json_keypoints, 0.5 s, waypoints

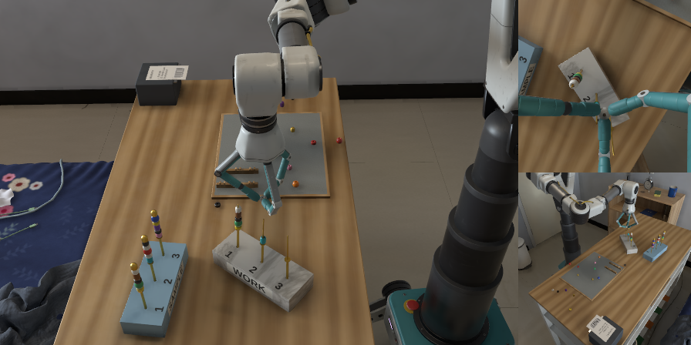R 500 72 960, -1 0 -100, -97 25 1, 10, tips 0 -12 167, 10 6 167, -9 5 167. Base. Camera 552 836 1729, -4 -75 -66, -100 9 -4
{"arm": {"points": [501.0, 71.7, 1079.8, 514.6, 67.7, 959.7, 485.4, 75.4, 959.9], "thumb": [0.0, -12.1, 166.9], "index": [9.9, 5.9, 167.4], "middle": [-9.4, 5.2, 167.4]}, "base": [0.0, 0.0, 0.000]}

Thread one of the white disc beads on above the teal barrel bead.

{"arm": {"points": [503.0, 103.8, 1079.5, 511.9, 101.4, 959.5, 492.6, 106.5, 959.6], "thumb": [0.0, -10.8, 166.4], "index": [7.2, 4.7, 166.1], "middle": [-6.6, 4.2, 166.2]}}
